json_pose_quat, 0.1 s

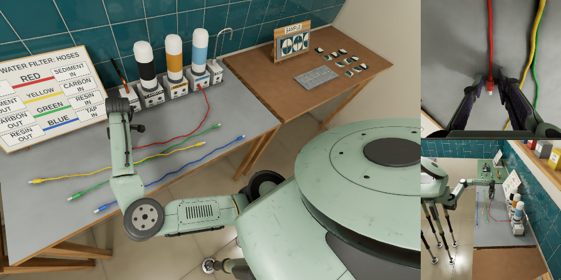R 700 314 872, 3 17 -98, -98 20 1, 30. Base. Camera 195 289 1616, 42 -36 -83, -52 -84 11
{"arm": {"position": [0.700, 0.314, 0.872], "rotation": [0.066, -0.629, 0.772, 0.058], "gripper": 0.030}, "base": [0.000, 0.000, 0.000]}

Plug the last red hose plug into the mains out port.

{"arm": {"position": [0.701, 0.314, 0.869], "rotation": [0.067, -0.630, 0.772, 0.058], "gripper": 0.000}}
